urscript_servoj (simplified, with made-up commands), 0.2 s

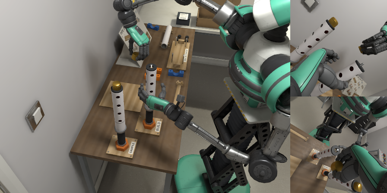R joints 118 34 -114 70 -41 98 60, 488 -176 486, 24 1 -97, -85 48 -21, 28, tips 14 24 124, 21 67 126, 4 67 126, -12 61 122, -28 63 109. L joints 11 23 -36 111 72 -19 46, 430 -86 374, -5 -100 2, -100 5 1, 76, tips 15 -1 124, 21 -92 125, 4 -92 125, -12 -93 122, -27 -94 107. Torso joints 445. Base. Camera 588 718 1114, -11 -70 -70, -99 14 1
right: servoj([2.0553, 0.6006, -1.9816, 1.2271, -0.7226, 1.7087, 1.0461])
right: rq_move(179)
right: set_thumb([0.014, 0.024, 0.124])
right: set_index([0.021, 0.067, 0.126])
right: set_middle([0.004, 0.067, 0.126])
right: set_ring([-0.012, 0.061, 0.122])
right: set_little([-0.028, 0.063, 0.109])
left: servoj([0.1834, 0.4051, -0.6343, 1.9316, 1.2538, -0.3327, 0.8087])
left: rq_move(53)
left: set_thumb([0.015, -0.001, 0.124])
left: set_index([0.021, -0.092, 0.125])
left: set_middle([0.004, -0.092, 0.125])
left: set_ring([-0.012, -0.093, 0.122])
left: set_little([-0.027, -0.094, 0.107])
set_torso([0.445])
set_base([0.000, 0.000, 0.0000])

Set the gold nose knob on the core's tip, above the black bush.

right: servoj([2.0280, 0.5175, -1.9699, 1.2571, -0.6748, 1.9105, 0.9392])
right: rq_move(219)
right: set_thumb([0.015, 0.041, 0.120])
right: set_index([0.020, 0.055, 0.122])
right: set_middle([0.004, 0.061, 0.124])
right: set_ring([-0.012, 0.062, 0.122])
left: servoj([0.1838, 0.4040, -0.6362, 1.9296, 1.2529, -0.3316, 0.8076])
left: set_thumb([0.015, -0.001, 0.125])
left: set_index([0.021, -0.093, 0.125])
left: set_little([-0.027, -0.094, 0.108])
set_torso([0.446])
set_base([0.000, 0.000, 0.0001])
